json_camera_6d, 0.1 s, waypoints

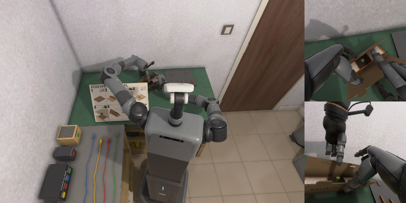R 24 -196 1511, -44 -8 89, 0 -100 -10, 69, tips 17 -12 122, 29 104 124, 6 44 75, -13 40 67. L -46 -201 1515, 34 69 63, 47 45 -76, 48, tips 17 -2 124, 27 -89 125, 6 -44 75, -13 -40 67. Base. Camera 2026, -2 -61 -79
{"right": {"position": [0.024, -0.196, 1.511], "rotation": [-0.897, 0.046, -0.440, -0.004, -0.995, -0.096], "gripper": 0.069, "thumb": [0.017, -0.012, 0.122], "index": [0.029, 0.104, 0.124], "middle": [0.006, 0.044, 0.075], "ring": [-0.013, 0.040, 0.067]}, "left": {"position": [-0.046, -0.201, 1.515], "rotation": [0.813, -0.558, 0.170, 0.470, 0.454, -0.757], "gripper": 0.048, "thumb": [0.017, -0.002, 0.124], "index": [0.027, -0.089, 0.125], "middle": [0.006, -0.044, 0.075], "ring": [-0.013, -0.040, 0.067]}, "base": [0.000, 0.000, 0.000]}

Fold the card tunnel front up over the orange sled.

{"right": {"position": [0.034, -0.184, 1.509], "rotation": [-0.895, 0.052, -0.444, -0.015, -0.996, -0.085], "gripper": 0.070, "thumb": [0.017, -0.012, 0.122], "index": [0.029, 0.106, 0.124], "middle": [0.006, 0.045, 0.075], "ring": [-0.013, 0.040, 0.067]}, "left": {"position": [-0.051, -0.207, 1.519], "rotation": [0.815, -0.554, 0.171, 0.471, 0.461, -0.752], "gripper": 0.048, "thumb": [0.017, -0.004, 0.122], "index": [0.027, -0.090, 0.124], "middle": [0.006, -0.043, 0.075], "ring": [-0.013, -0.040, 0.067]}, "base": [0.000, 0.000, -0.001]}
